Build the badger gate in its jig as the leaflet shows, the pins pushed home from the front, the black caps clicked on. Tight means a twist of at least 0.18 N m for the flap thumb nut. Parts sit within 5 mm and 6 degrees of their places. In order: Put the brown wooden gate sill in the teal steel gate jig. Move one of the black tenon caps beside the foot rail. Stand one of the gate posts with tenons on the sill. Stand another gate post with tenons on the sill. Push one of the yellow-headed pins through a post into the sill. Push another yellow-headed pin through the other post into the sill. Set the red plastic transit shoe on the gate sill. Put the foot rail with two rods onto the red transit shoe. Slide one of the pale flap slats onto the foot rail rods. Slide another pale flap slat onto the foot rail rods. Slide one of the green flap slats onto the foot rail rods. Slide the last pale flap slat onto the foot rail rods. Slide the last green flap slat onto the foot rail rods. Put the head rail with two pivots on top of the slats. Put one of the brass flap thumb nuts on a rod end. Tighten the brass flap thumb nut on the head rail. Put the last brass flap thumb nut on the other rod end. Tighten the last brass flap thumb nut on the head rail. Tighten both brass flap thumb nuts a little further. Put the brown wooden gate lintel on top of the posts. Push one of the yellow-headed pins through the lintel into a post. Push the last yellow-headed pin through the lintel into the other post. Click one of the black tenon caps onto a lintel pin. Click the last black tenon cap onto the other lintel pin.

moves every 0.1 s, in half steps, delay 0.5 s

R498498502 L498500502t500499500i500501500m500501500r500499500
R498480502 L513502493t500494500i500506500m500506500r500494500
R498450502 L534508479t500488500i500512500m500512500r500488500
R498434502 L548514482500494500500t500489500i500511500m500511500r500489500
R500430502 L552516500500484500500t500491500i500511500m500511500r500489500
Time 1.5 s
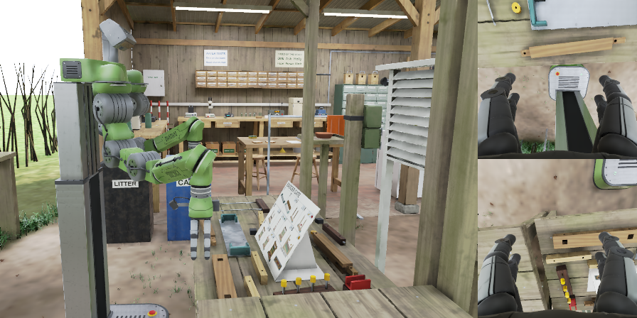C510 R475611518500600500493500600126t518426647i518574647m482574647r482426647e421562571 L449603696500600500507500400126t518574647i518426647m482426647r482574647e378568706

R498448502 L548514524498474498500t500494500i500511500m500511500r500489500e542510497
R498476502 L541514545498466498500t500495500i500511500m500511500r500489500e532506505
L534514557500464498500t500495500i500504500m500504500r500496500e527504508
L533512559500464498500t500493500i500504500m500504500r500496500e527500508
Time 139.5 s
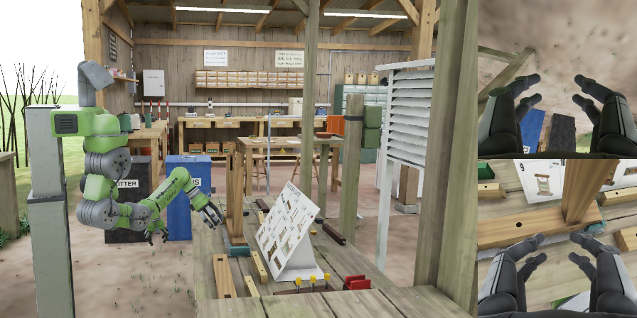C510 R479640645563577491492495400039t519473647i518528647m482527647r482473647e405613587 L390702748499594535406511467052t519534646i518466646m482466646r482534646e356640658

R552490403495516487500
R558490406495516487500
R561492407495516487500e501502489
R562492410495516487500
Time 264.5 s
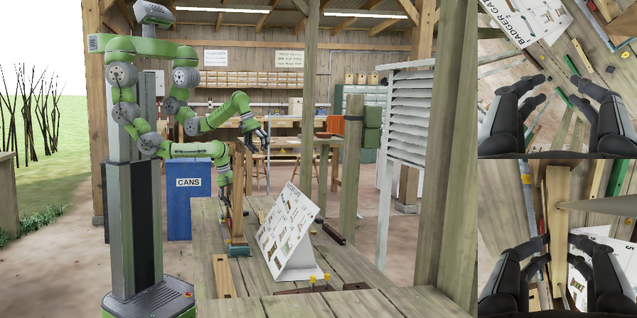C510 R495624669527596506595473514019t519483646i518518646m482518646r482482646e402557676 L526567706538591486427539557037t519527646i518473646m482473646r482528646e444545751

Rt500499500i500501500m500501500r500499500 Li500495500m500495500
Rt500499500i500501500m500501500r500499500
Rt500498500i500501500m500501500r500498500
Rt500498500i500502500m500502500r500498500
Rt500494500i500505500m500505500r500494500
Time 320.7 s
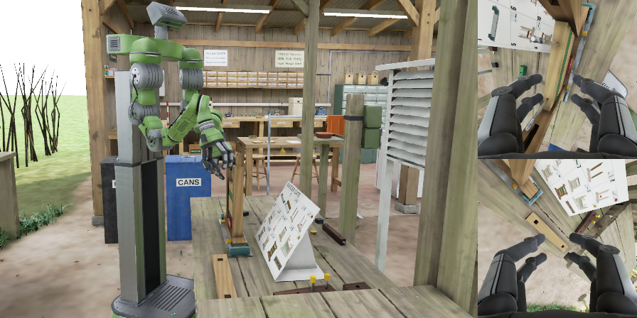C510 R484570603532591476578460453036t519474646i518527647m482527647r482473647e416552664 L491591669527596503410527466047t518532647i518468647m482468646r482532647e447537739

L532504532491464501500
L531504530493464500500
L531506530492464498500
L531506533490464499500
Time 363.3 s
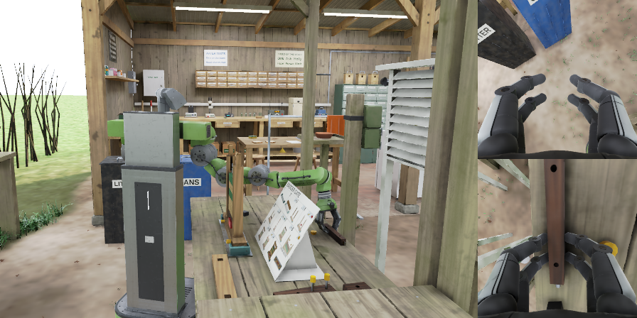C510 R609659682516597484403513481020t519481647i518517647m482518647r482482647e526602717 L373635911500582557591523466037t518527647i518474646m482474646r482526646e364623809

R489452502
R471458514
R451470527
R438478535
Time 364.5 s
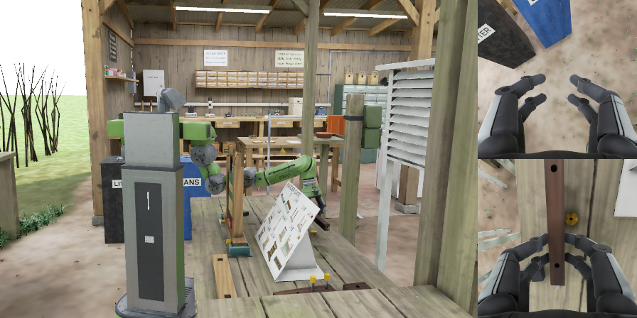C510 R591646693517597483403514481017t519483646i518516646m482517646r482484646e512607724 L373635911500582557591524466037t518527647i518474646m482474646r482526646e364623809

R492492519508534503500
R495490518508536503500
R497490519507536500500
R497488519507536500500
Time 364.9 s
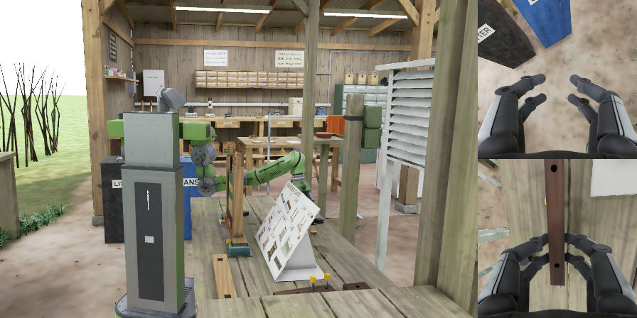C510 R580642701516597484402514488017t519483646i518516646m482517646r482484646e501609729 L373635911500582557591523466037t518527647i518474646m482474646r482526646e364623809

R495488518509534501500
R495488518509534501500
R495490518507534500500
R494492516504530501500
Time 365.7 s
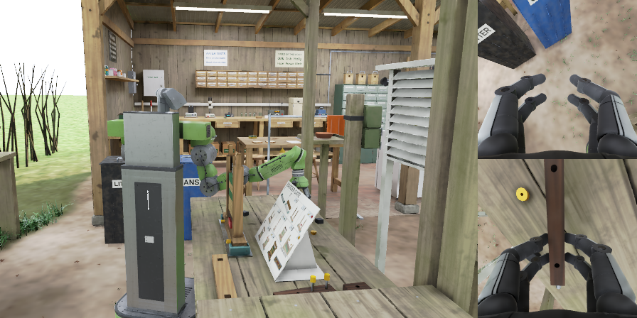C510 R577639710507599490409510540017t519483646i518516646m482517646r482484646e503606731 L373635911500582557591523466037t518527647i518474646m482474646r482526646e364623809

hold
hold
R498494499e503506499 L498496499e499492497
R498488499e503500499 L498490499e499486497
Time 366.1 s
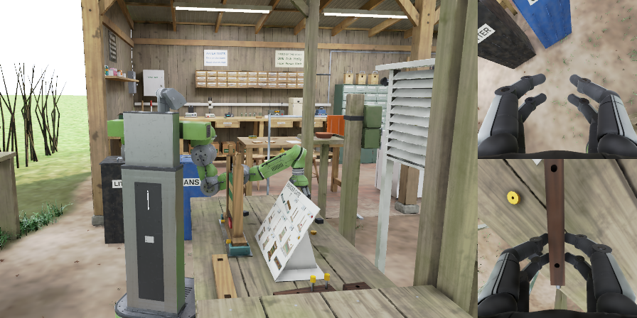C510 R577638712505599491415509553017t519483646i518516646m482517646r482484646e504605732 L373635911500582557591523466037t518527647i518474646m482474646r482526646e364623809

R498480499e500486500 L497482498e499482497
R497474498e497476501 L497476498e500478500
R497468498e497472501 L498472499e500472500
R498464499e500468500 L498466499e501468503
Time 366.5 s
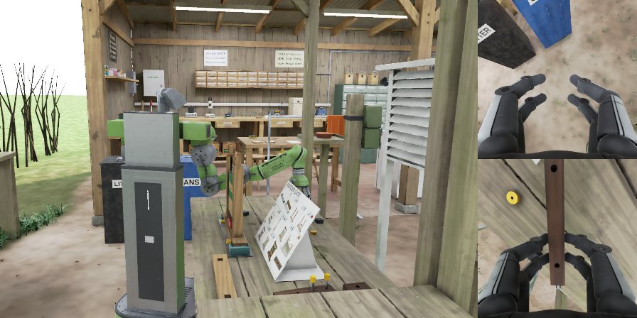C510 R577638712505600492416509553017t519483646i518516646m482517646r482484646e504605732 L373635911500582557591523466037t518527647i518474646m482474646r482526646e364623809

R498456499e500462500 L498458499e499464504
R498456499e500460500 L498456499e501462503
R498458499e499460502 L498458499e501460503
R498460499e499462502 L497462498e500462500
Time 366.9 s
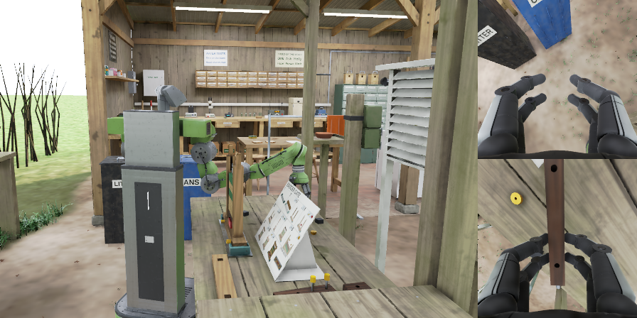C510 R577633712505600492416509553017t519483646i518516646m482517646r482484646e505602732 L373630911500582557591523466037t518527647i518474646m482474646r482526646e364619809

R498460499e499462502 L497462498e500462500
R498460499e499464502 L498462499e500462500
R497460498e499464502 L498462499e500462500
R497458498t500526487m500462477e499462502 L498460499e500462500
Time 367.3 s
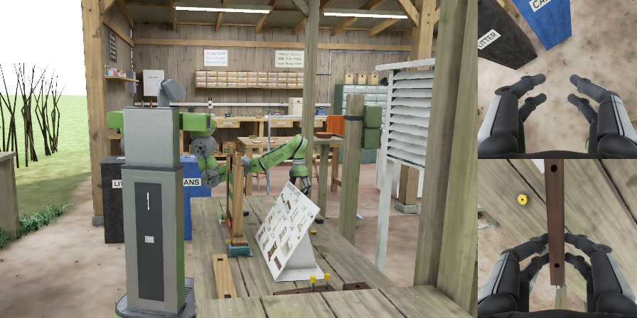C510 R577625712505600492416509553017t519483646i518516646m482517646r482484646e505594732 L373621911500582557591523466037t518527647i518474646m482474646r482526646e364611809

R498460499e499462502 L497462498e500462500
R498462499e499464502 L497464498e500464500
R498462499e499464502 L498464499e500464500
R498460499e500464500 L498462499e502464501
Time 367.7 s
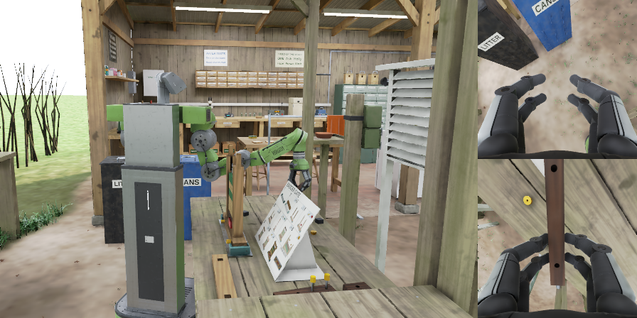C510 R577616713505600492416509553017t519483646i518516646m482517646r482484646e505586732 L373613911500582557591523466037t518527647i518474646m482474646r482526646e364602809

R498460499e500464500 L498462499e501464503
R497464498e497466501 L497466498e500466500
R497462498e497466501 L497464498e500464500
R497460498e500464500 L497462498e502464501
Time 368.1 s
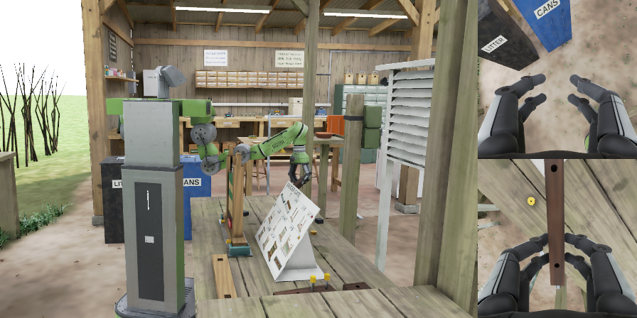C510 R577608712505600492416509553017t519483646i518516646m482517646r482484646e505577732 L373605911500582557591523466037t518527647i518474646m482474646r482526646e364594809

R498462499e500466500 L498464499e502464501
R498462499e499466502 L498464499e502464501
R498464499e499466502 L498464499e500466500
R497466498e499468502 L496466499e500466500
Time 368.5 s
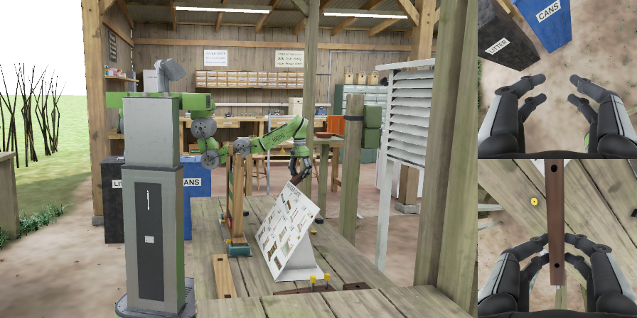C510 R577600712505600492415509553017t519483646i518516646m482517646r482484646e505569732 L373597911500582557591523466037t518527647i518474646m482474646r482526646e364586809

R497464498e499466502 L497466498e500466500
R498462499e500466500 L497466498e500466500
R498464499e500468500 L498466499e502468501
R497466498e499470502 L498468499e502468501
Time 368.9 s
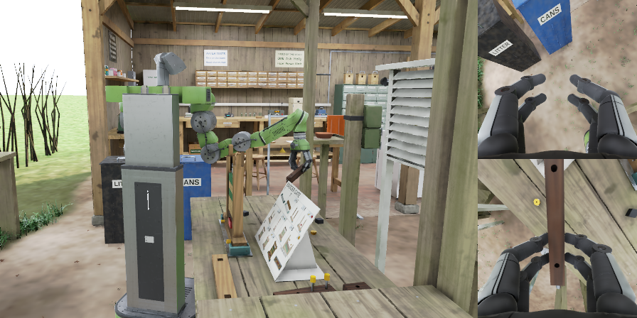C510 R577592712505600492416509553017t519483646i518516646m482517646r482484646e505562732 L373589911500582557591523466037t518527647i518474646m482474646r482526646e364579809

R497466498e497468501 L498468499e500468500
R498464499e499466502 L497466498e500466500
R498464499e499466502 L497466498e500466500
R497462498e499466502 L497464498e502466501
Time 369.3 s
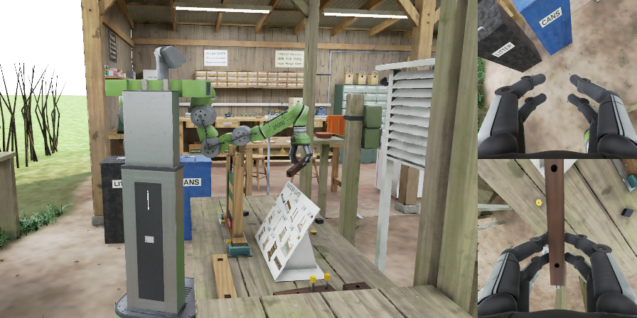C510 R577585713505600492416509553017t519483646i518516646m482517646r482484646e505554732 L373582911500582557591523466037t518527647i518474646m482474646r482526646e364571809

R497464498e499468502 L497466498e502468501
R498466499e500470500 L498468499e502468501
R498468499e499470502 L498470499e500470500
R497466498e499468502 L498466499e502468501
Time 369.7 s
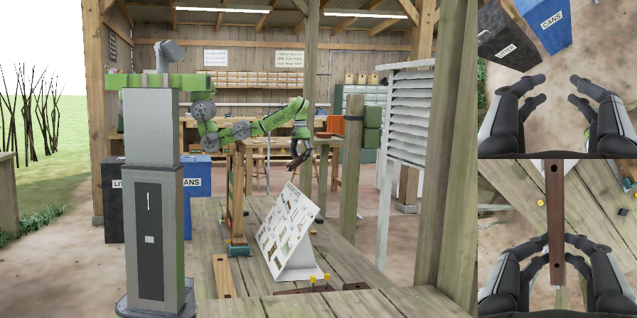C510 R577578713505600492416509553017t519483646i518516646m482517646r482484646e505547732 L373575911500582557591523466037t518527647i518474646m482474646r482526646e364564809

R497466498e499470502 L497468498e500468500
R497466498e499470502 L497468498e500468500
R497468498e499470502 L497470498e500470500
R498466499e499470502 L497468498e500468500
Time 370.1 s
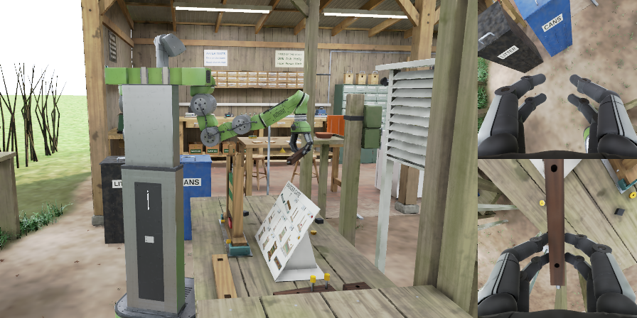C510 R577571713505600492416509553017t519483646i518516646m482517646r482484646e505540732 L373568911500582557591523466037t518527647i518474646m482474646r482526646e364557809

R498466499e499470502 L497468498e500468500
R497466498e499468502 L497468498e501470503
R497468498e499470502 L498470499e501472503
R497470498e500472500 L498470499e502472501
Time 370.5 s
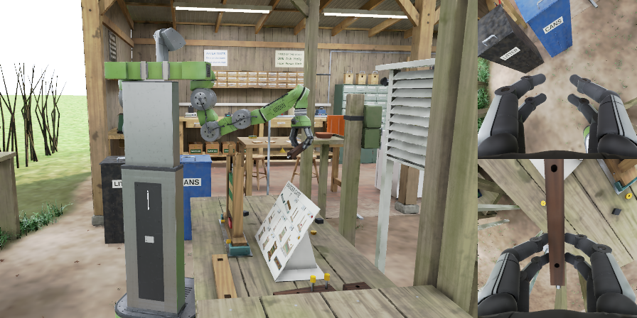C510 R577564712505600492416509553017t519483646i518516646m482517646r482484646e505533732 L373561911500582557591523466037t518527647i518474646m482474646r482526646e364550809

R498470499e499472502 L497470498e500472500
R497470498e499474502 L497472498e500470500
R497470498e499474502 L497472498e500470500
R497468498e499472502 L497470498e500470500
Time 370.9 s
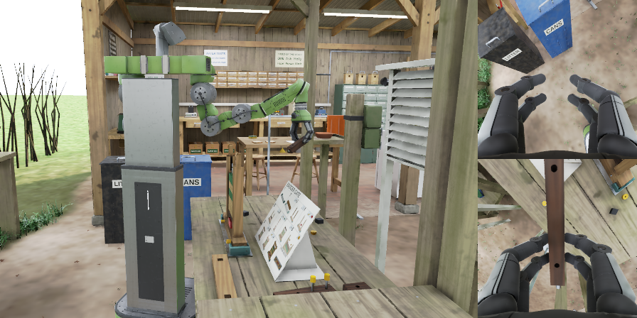C510 R577557712505600492416509553017t519483646i518516646m482517646r482484646e505526732 L373554911500582557591523466037t518527647i518474646m482474646r482526646e364543809

R498468499e499470502 L497470498e500470500
R498466499e499470502 L497468498e500470500
R497468498e499470502 L497470498e502470501
R497470498e497472501 L498472499e500472500
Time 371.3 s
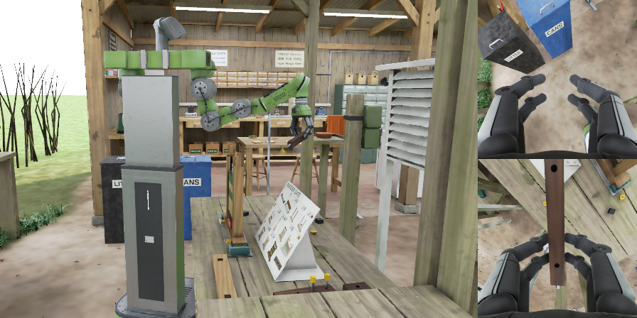C510 R577551712505600492416509553017t519483646i518516646m482517646r482484646e505520732 L373548911500582557591523466037t518527647i518474646m482474646r482526646e364537809

R497476498e497478501 L498478499e500476500
R497482498e497484501 L497484498e499482497
Re498492499 Le499488497
hold
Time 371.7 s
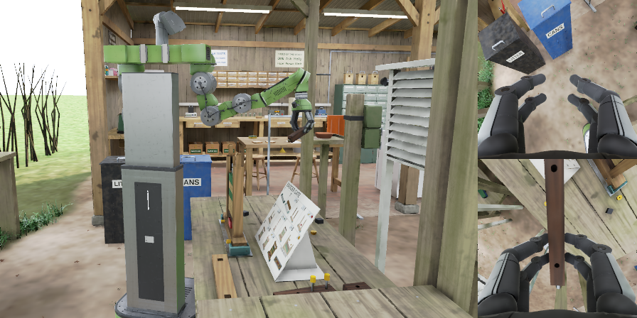C510 R577545712505600492416509553017t519483646i518516646m482517646r482484646e505514732 L373541911500582557591523466037t518527647i518474646m482474646r482526646e364530809

hold
hold
B500502497
B499507489
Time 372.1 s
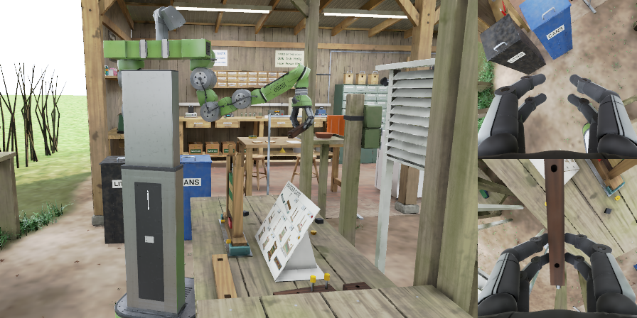C510 R577540712505600492416509553017t519483646i518516646m482517646r482484646e505509732 L373537911500582557591523466037t518527647i518474646m482474646r482526646e364525809

B498514477
B498521464
R489492498 B498527453
B498533444
B498538436
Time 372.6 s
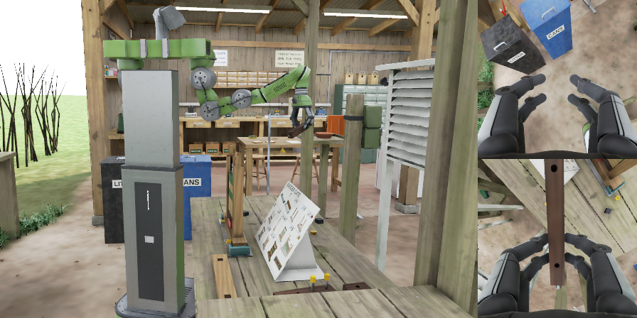C510 R577541712505600492416509553017t519483646i518516646m482517646r482484646e504509732 L373537911500582557591523466037t518527647i518474646m482474646r482526646e364525809

B498541430
B497543426
B497544424
R499498498499500498500 L498498499 B498544425
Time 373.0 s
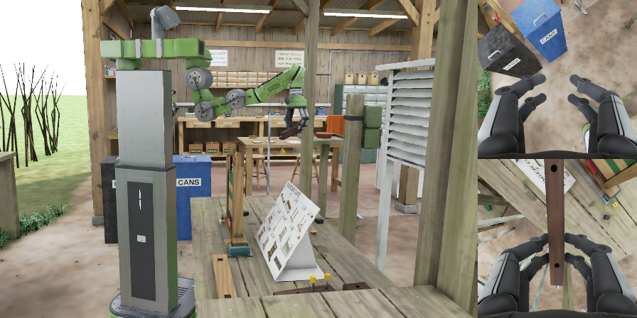C510 R566541695504600491422509561017t519483646i518516646m482517646r482484646e495508723 L383537914506582557587524457037t518527647i518474646m482474646r482526646e363525813

B498543427
B498540432
B498537438
B498532446
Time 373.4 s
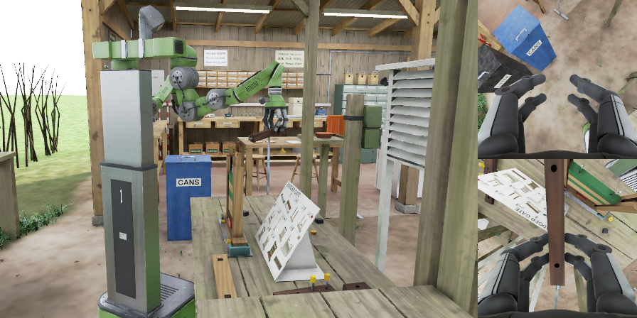C510 R536540666502600491436509576017t519483646i518516646m482517646r482484646e474508707 L404537918518582554576523440037t518527647i518474646m482474646r482526646e364525823

B498525456
R500498498500500502500 B498519466
B499512478
B499505491
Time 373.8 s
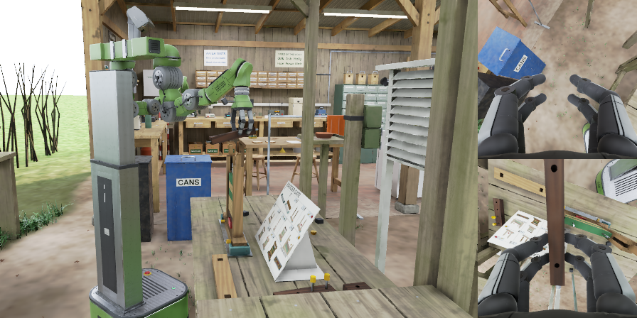C510 R500540641501599490455510589017t519483646i518516646m482517646r482484646e448509696 L426537917530582549561523424037t518527647i518474646m482474646r482526646e366524833

hold
hold
hold
Rm500462476
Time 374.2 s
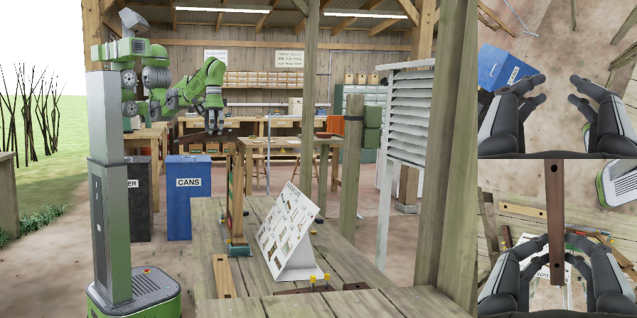C510 R474540631499599490468510594017t519483646i518516646m482517646r482484646e430509691 L440537914536582544550523416037t518527647i518474646m482474646r482526646e369524839

hold
hold
R496498502
hold
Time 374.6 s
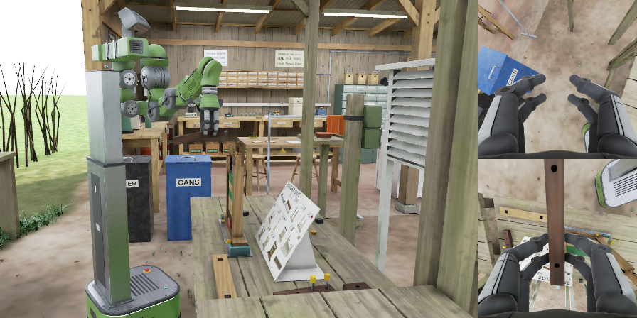C510 R472540629498599490469509595017t519483646i518516646m482517646r482484646e428509691 L442537913537582544548524416037t518527647i518474646m482474646r482526646e369524840

hold
R500504504500510500500
R501508512500520502500
R502512518502528502500e507500507
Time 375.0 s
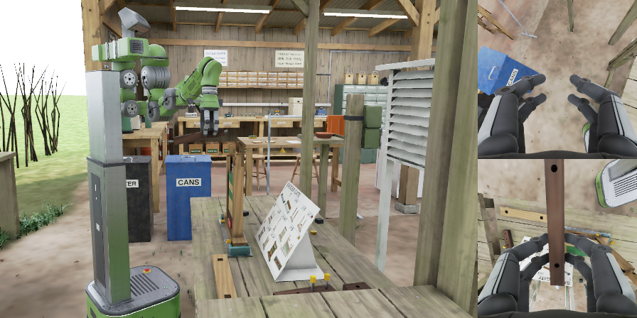C510 R471540630499599490469509595017t519483646i518516646m482517646r482484646e428508691 L441537913537582544548523416037t518527647i518474646m482474646r482526646e369525840

R502514520502534504500e509502507
R504518520502538504500e511506505
R506518519502538502500e509504505
R506516519502536502500e507498507 Le500500500
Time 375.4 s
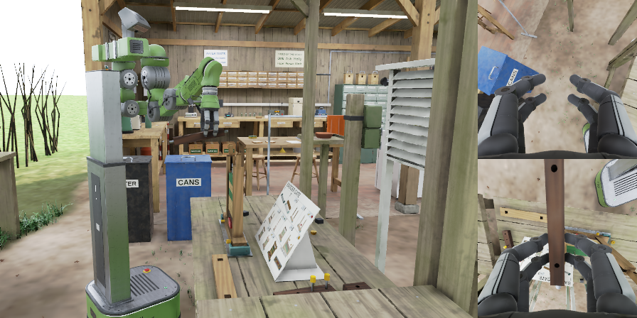C510 R472541630498599490472509595017t519483646i518516646m482517646r482484646e428509691 L442537913537582544548524416037t518527647i518474646m482474646r482526646e369524840

R506518519502536504500e507496507 Le500502500
R504518520502536504500e507498505 Le502504500
R504516520502536504500e508506503
R504516520502538502500e508508503
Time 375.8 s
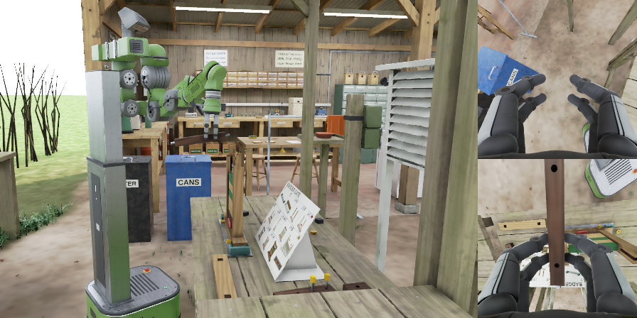C510 R473545634494600492496507600017t519483646i518516646m482517646r482484646e430510693 L441537913537582544548523416037t518527647i518474646m482474646r482526646e369524840

R506516519502538502500e508502503
R504516520502536504500e508502503
R504518518502536504500e508504503
R504518518502536502500e506504501
